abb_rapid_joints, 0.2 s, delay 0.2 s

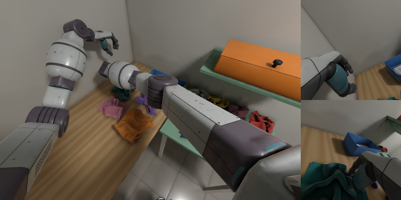R joints 83 -10 -84 34 40 -102 131, 819 68 23, 0 -3 -100, 8 -100 3, 3, tips 21 43 154, 30 70 155, 6 63 156. L joints 68 19 -20 72 51 -67 -19, 946 149 287, 23 -20 -95, -79 54 -30, 37, tips 21 -29 153, 30 -87 154, 6 -87 154. Torso joints 526. Base. Head -7 51. Camera 155 -9 695, 62 -8 -78, -12 -99 0
T_ROB_R: MoveAbsJ [82.7,-10.3,-83.8,33.6,39.6,-102.4,130.8], vmax, fine, tool0;
T_ROB_R: g_MoveTo 3.2;
T_ROB_R: Set_thumb [21.5,43.3,154.4];
T_ROB_R: Set_index [29.8,70.2,155.1];
T_ROB_R: Set_middle [5.6,63.5,155.7];
T_ROB_L: MoveAbsJ [68.5,18.7,-20.3,72.0,51.1,-66.7,-19.4], vmax, fine, tool0;
T_ROB_L: g_MoveTo 37.4;
T_ROB_L: Set_thumb [21.3,-29.3,153.3];
T_ROB_L: Set_index [29.9,-87.1,154.2];
T_ROB_L: Set_middle [6.0,-87.2,154.2];
Set_torso [525.7];
Set_base [0.0,0.0,0.0];
Set_head [-7.0,51.2];

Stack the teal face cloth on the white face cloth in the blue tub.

T_ROB_R: MoveAbsJ [82.8,-7.7,-84.5,39.3,39.1,-103.4,129.8], vmax, fine, tool0;
T_ROB_R: g_MoveTo 0.0;
T_ROB_R: Set_thumb [21.5,51.9,151.2];
T_ROB_R: Set_index [29.9,61.5,153.0];
T_ROB_R: Set_middle [5.6,60.7,153.1];
T_ROB_L: MoveAbsJ [68.5,18.7,-20.3,72.1,51.1,-66.8,-19.3], vmax, fine, tool0;
T_ROB_L: Set_thumb [21.5,-29.3,153.3];
T_ROB_L: Set_index [29.8,-87.2,154.2];
T_ROB_L: Set_middle [6.0,-87.3,154.2];
Set_base [-0.1,0.0,0.0];
